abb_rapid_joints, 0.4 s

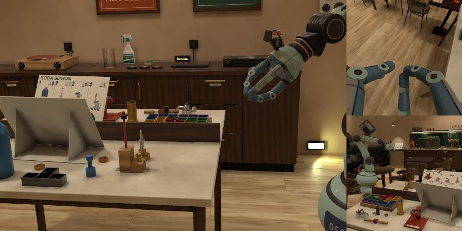R joints 18 -39 137 2 21 119, 337 -109 1255, 76 -26 -59, -55 -74 -38, 12, tips 0 -27 146, 7 3 146, -7 3 146. Torso joints 274. Base. Camera 1069 618 1493, -54 -79 -27, -82 57 -4
MoveAbsJ [18.2,-39.4,137.0,2.4,21.1,118.6], vmax, fine, tool0;
g_MoveTo 12.0;
Set_thumb [0.0,-26.8,146.4];
Set_index [7.1,3.0,146.0];
Set_middle [-6.8,3.3,146.0];
Set_torso [273.6];
Set_base [0.0,0.0,0.0];

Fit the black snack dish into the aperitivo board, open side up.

MoveAbsJ [18.1,-39.3,136.9,2.0,21.0,118.9], vmax, fine, tool0;
g_MoveTo 9.6;
Set_thumb [0.0,-26.6,145.8];
Set_index [5.3,2.8,145.2];
Set_middle [-5.0,3.4,145.2];
Set_base [87.3,14.3,-9.3];
